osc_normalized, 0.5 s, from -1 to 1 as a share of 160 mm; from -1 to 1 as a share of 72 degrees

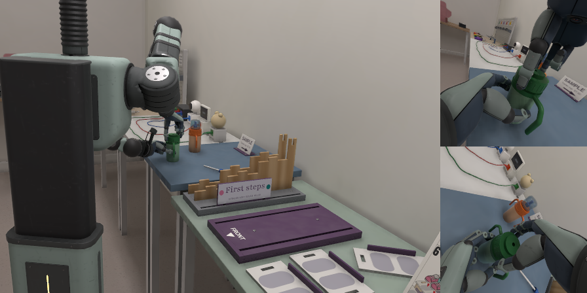R 571 -164 102, 0 0 -100, 85 -53 0, 63, tips 13 1 105, 20 77 105, 5 77 105, -8 34 53. L 568 -158 45, 38 -86 -34, -91 -41 0, 47, tips 13 -10 104, 20 -69 105, 5 -69 105, -9 -36 47. Base. Camera -948 -431 516, 96 5 -28, 7 -100 5

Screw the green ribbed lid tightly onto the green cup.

[-0.002, -0.004, -0.002, -0.005, 0.003, 0.809, -0.56, 0.000, 0.007, 0.000, 0.000, 0.000, 0.000, 0.000, 0.000, 0.000, 0.000, -0.001, 0.008, 0.001, -0.005, -0.001, 0.000, 0.000, 0.000, 0.19, 0.000, 0.000, 0.000, 0.000, 0.000, 0.000, 0.000, 0.000, 0.000, 0.000, 0.000, 0.000, 0.000, 0.000, 0.000]
